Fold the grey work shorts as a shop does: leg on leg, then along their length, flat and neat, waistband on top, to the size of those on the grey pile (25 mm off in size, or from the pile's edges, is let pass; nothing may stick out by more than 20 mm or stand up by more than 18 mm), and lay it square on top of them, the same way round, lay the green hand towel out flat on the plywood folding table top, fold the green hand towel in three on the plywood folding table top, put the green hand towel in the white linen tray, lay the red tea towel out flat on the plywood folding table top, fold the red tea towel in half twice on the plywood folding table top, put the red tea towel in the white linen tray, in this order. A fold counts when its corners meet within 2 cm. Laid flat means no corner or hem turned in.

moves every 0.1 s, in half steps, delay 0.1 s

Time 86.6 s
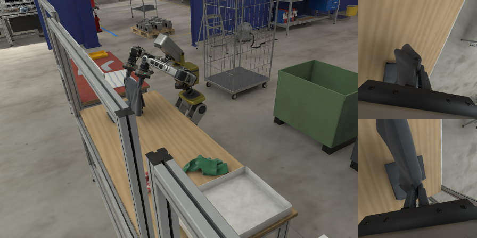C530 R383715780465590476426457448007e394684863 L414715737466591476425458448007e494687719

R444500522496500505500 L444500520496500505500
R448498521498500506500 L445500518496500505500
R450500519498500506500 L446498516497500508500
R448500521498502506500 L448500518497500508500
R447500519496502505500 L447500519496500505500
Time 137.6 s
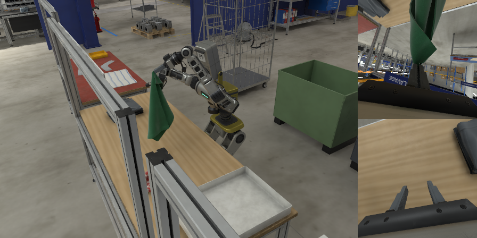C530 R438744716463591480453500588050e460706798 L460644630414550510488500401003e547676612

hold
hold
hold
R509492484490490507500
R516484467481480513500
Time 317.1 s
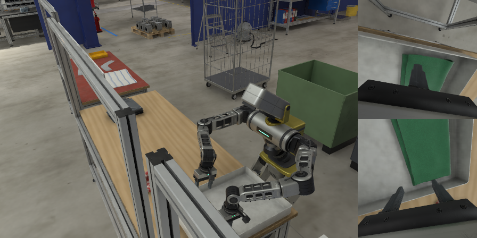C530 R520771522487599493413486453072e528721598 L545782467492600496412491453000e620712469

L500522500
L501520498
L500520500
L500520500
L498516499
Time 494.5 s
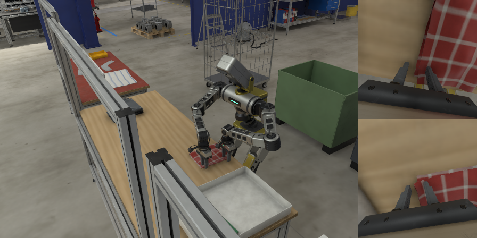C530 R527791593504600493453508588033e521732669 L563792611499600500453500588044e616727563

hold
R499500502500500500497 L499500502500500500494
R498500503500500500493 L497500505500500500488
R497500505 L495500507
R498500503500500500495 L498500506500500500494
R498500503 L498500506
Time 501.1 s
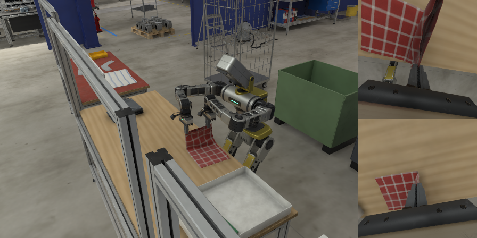C530 R501758639500600500453500588002e493716710 L537758656492599513453485587002e573711587

R512498486 L511498484532500517500
R511498484 L512498482532500517500
R511498481 L512500482532500517500
R511500481 L514500480532500517500
R512500482 L514500480532500517500
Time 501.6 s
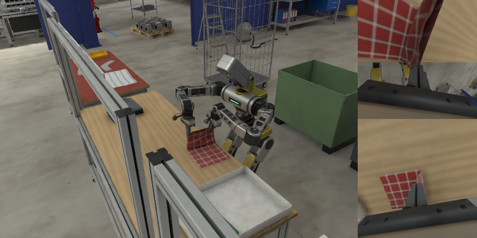C530 R504758634500600500453500588002e494715705 L540758651477588542458452577002e592723571

R512500479 L514500476529500515500
R519506469 L520506468518500510500
R523512460 L523512460
R524518458 L524518458
R523522460 L524522458
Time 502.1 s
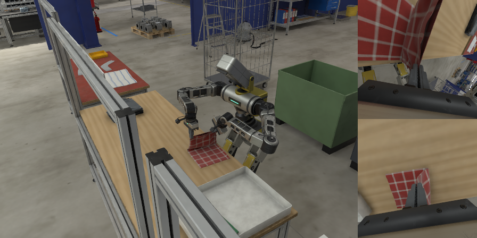C530 R509760626500600500453500588002e497716697 L546760643468576556464435567002e613732564

R523526460 L524526458
R522530461 L523528460
R519534462 L520534463
R517536465 L518538466
R517538468 L515538467
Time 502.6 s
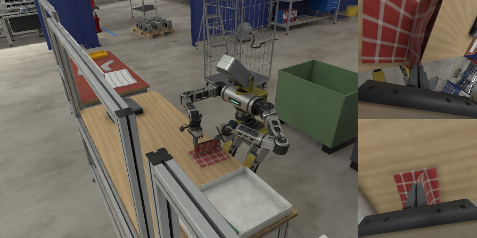C530 R515768615500600500453500588002e503719687 L552768632469577556464436567002e629734563

R516538470 L515540467
R514540469 L517540468
R515540471 L516540470
R515540471 L516540470
R513540470 L515540467
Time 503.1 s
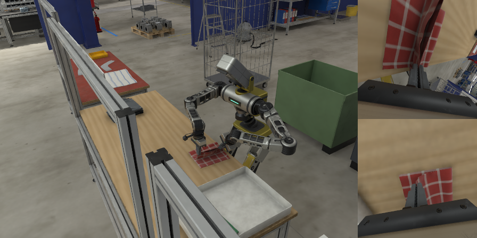C530 R519779606500600500453500588002e509724679 L556779623469577556464436567002e639736565

R513540470 L514542469
R511538476 L514538473
R506524485 L507522483
L502508494
hold
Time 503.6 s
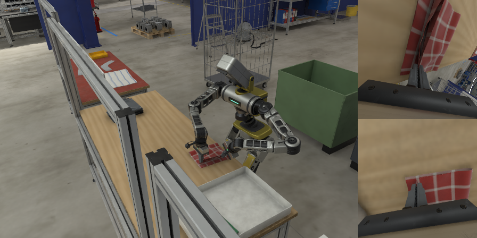C530 R522788600500600500453500588002e516729672 L559787616469576556464435567002e645736566

L502500501
hold
hold
R498502499 L499502497501502498500
R498504496 L499504494
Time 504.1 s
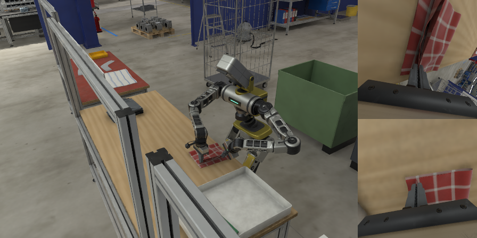C530 R522788600500600500453500588002e516729672 L559788616469577556464436567002e645736566

R499506494 L499504494
R499506494 L501504496
R498508496 L499504497e498496499
R498508496 L498504496e497494498
R498506496 L499504494
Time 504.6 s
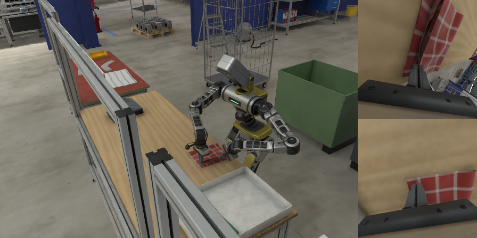C530 R521789599500600500453500588002e518730671 L559789615470577557464436567002e645736566

R498506496 L501504496
R498506496 L499504497
R495506497 L498504496
hold
hold
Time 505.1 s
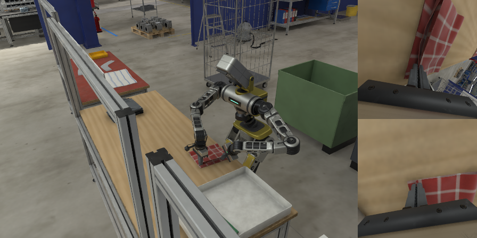C530 R521791598500600500453500588002e519730670 L558790614469577557464436567002e644736566

hold
R501500496500500500510 L499498504500500500510
R503500492 L497496508500500500511
R506500492 L494494508
R507500493500500500508 L495492507500500500510
R506500492 L497492505
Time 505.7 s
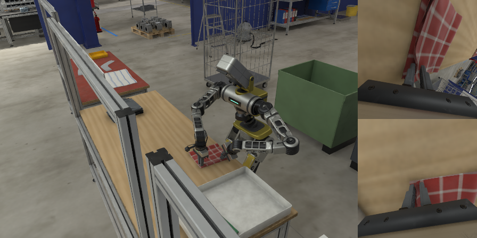C530 R521791597500600500453500588020e521730669 L558789615470577557464436567023e643736566

R507500490500500500513 L497494505500500500506
R507500490 L499496504
R504500491500498500506 L502496501
L503498495
R502498497 L506498492
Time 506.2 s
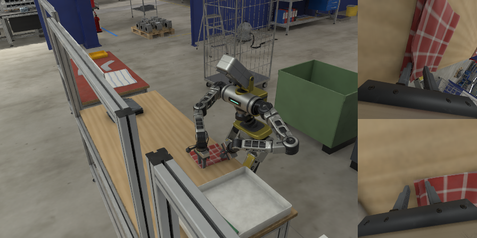C530 R523791594500600500452500588039e525730666 L557787616470577557464436568029e643736565

L507500490
L507500490
L506500492
L506500492
R501498498 L506500492
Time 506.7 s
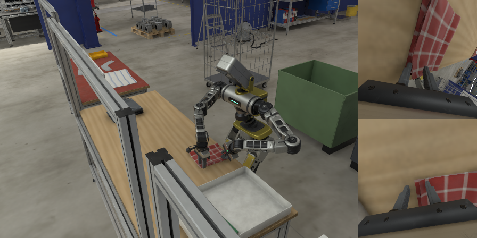C530 R523791594500600500452500588039e525730666 L559787613470577557464436568029e645735566

L506500492
R500498500 L507500490
L507500490
R500498500 L506498492
L506498492
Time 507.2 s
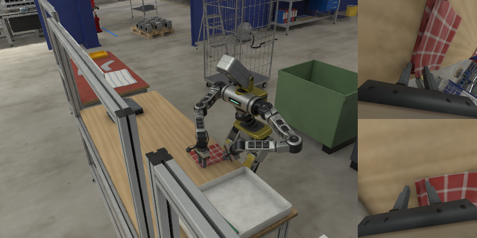C530 R523790594500600500452500588039e525730666 L561787611470577557464436567029e647734566

L506500492
L506502492
L502500494
R500498500
L500500500
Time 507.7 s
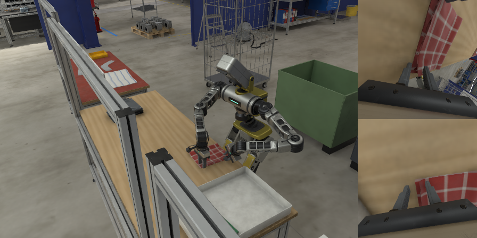C530 R523790594500600500452500588039e525730666 L562787609470577557464436567029e649734566

R500500500
R500500500499502502496 L500500500500500500504
R497498501 L497498501500492500500
R497494501500500500496 L497498501500486500504
R497494501 L497500501500482500500
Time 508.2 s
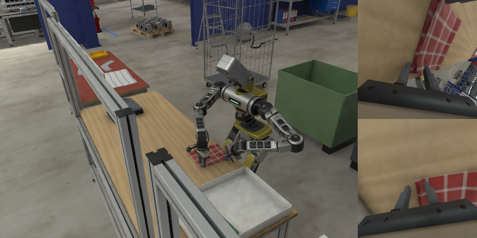C530 R523790594499600500453500588031e525729666 L562787609467577555461436566037e649733567

R498496499500502500500 L496500502500482500504
R499498497 L494500501500482500500
R501500496500500500496 L496498502500482500503
R502504494 L498498503500484500500
R502506494 L497500505500486500500
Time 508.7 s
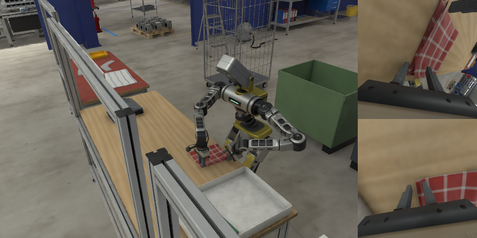C530 R523789593500600500453500588027e526729665 L561787610459577549450436558044e653732567

R503508495 L495502507
R502510497 L498502506500498500500
R502510497 L495504507
R502510497 L495504507
L497502505
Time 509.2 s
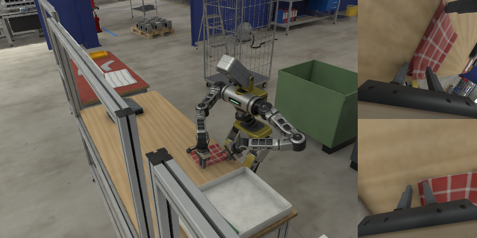C530 R523791592500600500453500588027e528730664 L559787611456577547447436556044e653732567

hold
hold
hold
R498502499
R498504499
R500504500
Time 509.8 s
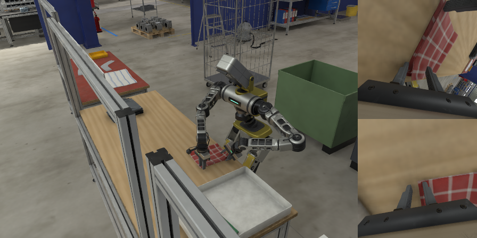C530 R523792592500600500453500588027e529730663 L559788612456577547447436556044e652733567

R500504500
R500506500
R500506500
R500506500
R500500500
hold
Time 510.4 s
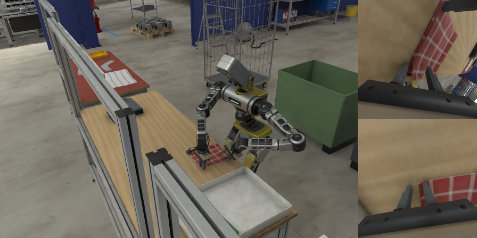C530 R523793592500600500453500588027e530731663 L559787612456577547447436556044e652733567

hold
hold
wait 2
L498500503
L497500505
L495500507
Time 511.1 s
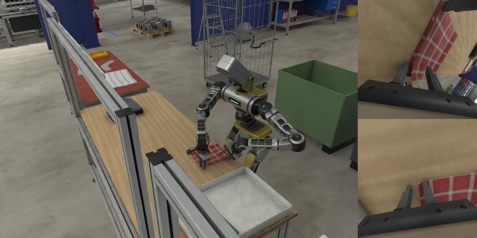C530 R523793592500600500453500588027e530731663 L559788612456577547447436556044e652733567

L497500508
L497500508
L495500507
L495500507
L495500507
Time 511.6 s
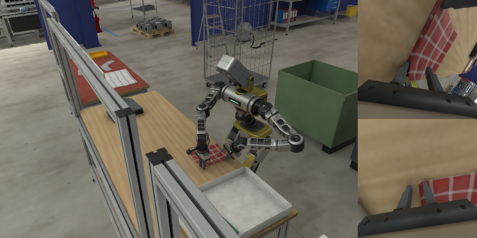C530 R523793592500600500453500588027e530731663 L558788614456577547447436556044e650734567

L497500508
L497500508
hold
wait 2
L501500503
L501500506
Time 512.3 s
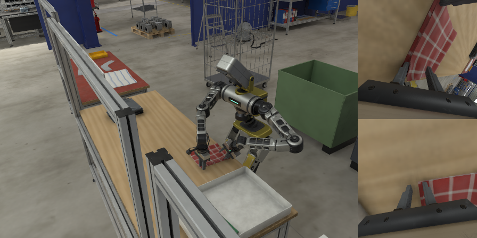C530 R523793592500600500453500588027e530731663 L557788615456577547447436556044e649734567

L504500508502498501500
L505500506
L507500505500500500500
L507498505
L508498503
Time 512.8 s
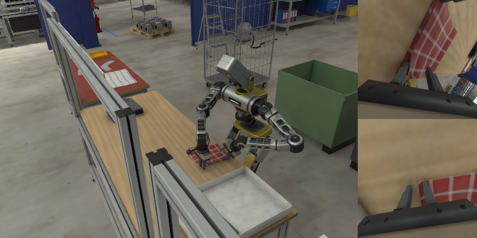C530 R523793592500600500453500588027e530731663 L558787617456576547447435555044e650734567

L508500503
L508500503
L507498505
L507498505
L506500502
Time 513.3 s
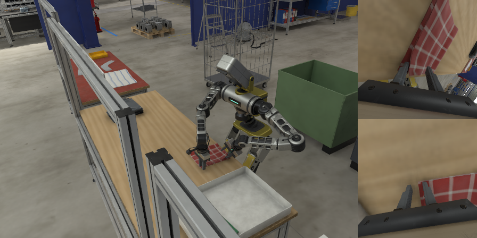C530 R523793592500600500453500588027e530731663 L560787618456576547447435555044e652733567

L504500501
hold
hold
hold
L504500498
L508500496
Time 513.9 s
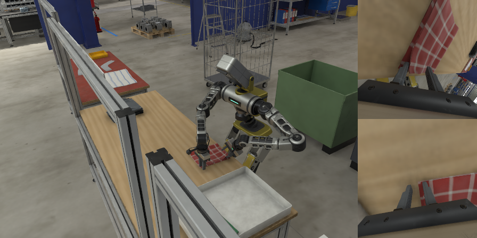C530 R523793592500600500453500588027e530731663 L561787618456576547447435555044e652733567

L509500497
L508498496
L507498493
L506500492
L506500492
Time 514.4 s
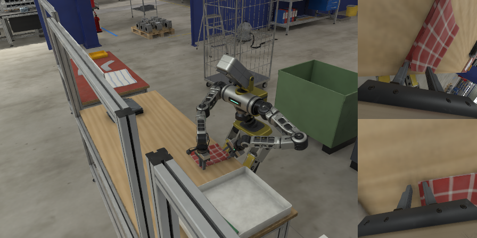C530 R523793592500600500453500588027e530731663 L564787617456576547447435555044e655731568

L504498491
L504498491
L504498491
L506498492
L506498492
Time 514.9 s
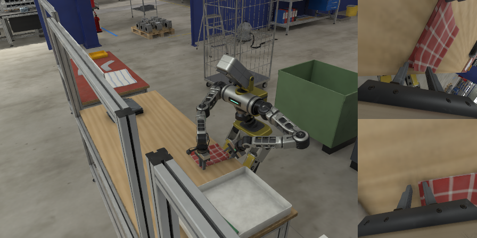C530 R523793592500600500453500588027e530731663 L565786615456576547447435555044e657730569

L504498491
L504498491
hold
L501500498
hold
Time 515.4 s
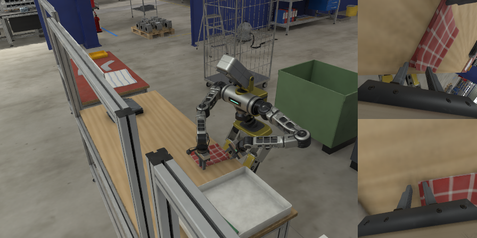C530 R523793592500600500453500588027e530731663 L566786612456576547447435555044e659728570

hold
L499494502488506492494
L499488502479510485488
L496488502475510483500
L498490503475510480493
L499492502475510480500
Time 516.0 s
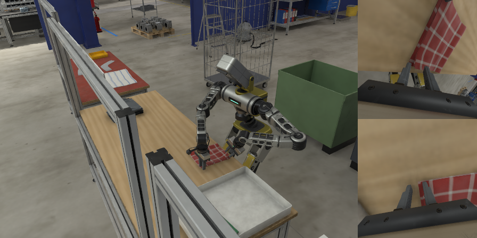C530 R523793592500600500453500588027e530731663 L566784613467587537446451568025e653731567

L499496502475512483495
L498498503475512483500
L497500505476510481495
L495502507476510481500e422502493
L495506507475510483495
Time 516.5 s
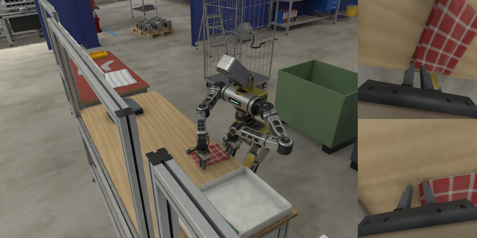C530 R523793592500600500453500588027e530731663 L565783614485597519447475581015e634735564

L495508507475510483500
L497508508477510484500
L498506503485506490500
hold
L500500500
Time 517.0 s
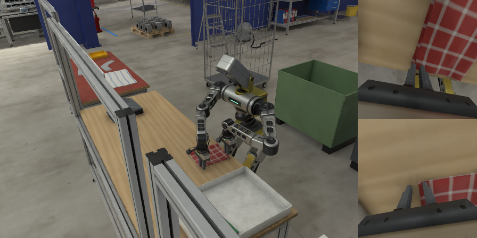C530 R523793592500600500453500588027e530731663 L564784615500600500452500588010e615735565

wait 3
L500502500
L502506501
L502508501501502498500
L500508500
L500508500
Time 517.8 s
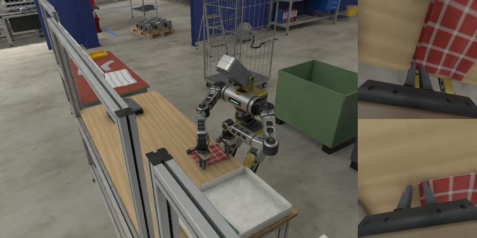C530 R523793592500600500453500588027e530731663 L565785615500600500453500588010e615736565

L500508500
L500508500
L500508500
L500508500
L500508500
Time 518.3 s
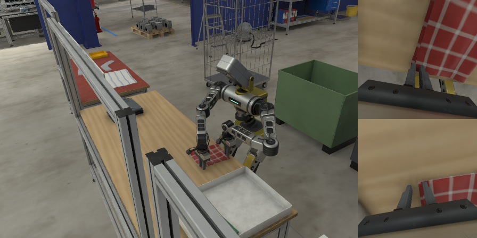C530 R523793592500600500453500588027e530731663 L565788615500600500453500588010e616737565

L500508500
L500506500
L500506500
L500508500
L500508500
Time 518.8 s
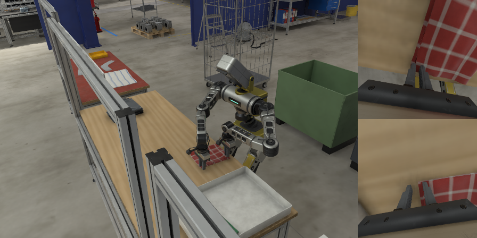C530 R523793592500600500453500588027e530731663 L565790616500600500453500588010e616738565

L500508500
L500508500
L500508500
L500508500
L500508500
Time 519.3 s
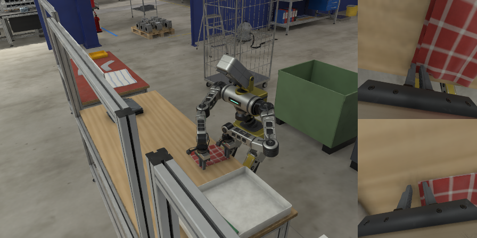C530 R523793592500600500453500588027e530731663 L565792615500600500453500588010e616739565

L500508500
L500508500
L500510500
R500502500 L500512500
R500500500 L500500500
hold
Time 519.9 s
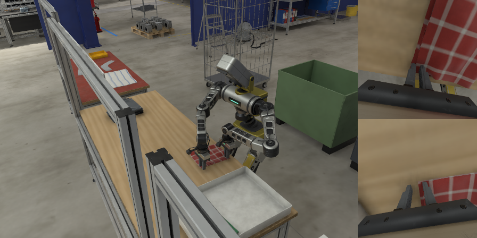C530 R523793592500600500453500588027e529731663 L565793616500600500453500588010e616739565

R498500499
hold
hold
hold
L500498500
L500496500
